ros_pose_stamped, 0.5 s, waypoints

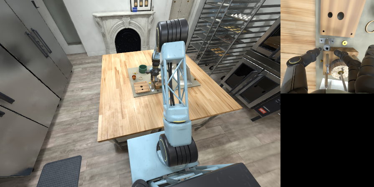R 756 -134 1065, 0 0 -100, 100 4 0, 44, tips 0 -35 176, 30 124 158, 0 32 178, -30 125 157. Base. Camera 15 187 1794, 62 -14 -77, -22 -98 0
pose: {position: {x: 0.7560, y: -0.1338, z: 1.0655}, orientation: {x: 0.692, y: 0.722, z: 0.001, w: 0.001}}
gripper: {position: 0.0438}
thumb: {thumb_x: 0.0000, thumb_y: -0.0352, thumb_z: 0.1757}
index: {index_x: 0.0303, index_y: 0.1239, index_z: 0.1578}
middle: {middle_x: 0.0000, middle_y: 0.0319, middle_z: 0.1780}
ring: {ring_x: -0.0303, ring_y: 0.1247, ring_z: 0.1568}
base: {forward: 0.0000, left: 0.0000, turn_left: 0.000}

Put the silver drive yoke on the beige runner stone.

pose: {position: {x: 0.7553, y: -0.1374, z: 1.0101}, orientation: {x: 0.692, y: 0.722, z: 0.001, w: 0.001}}
gripper: {position: 0.0441}
thumb: {thumb_x: 0.0000, thumb_y: -0.0350, thumb_z: 0.1758}
index: {index_x: 0.0303, index_y: 0.1253, index_z: 0.1571}
middle: {middle_x: 0.0000, middle_y: 0.0323, middle_z: 0.1781}
base: {forward: 0.0002, left: 0.0000, turn_left: 0.000}
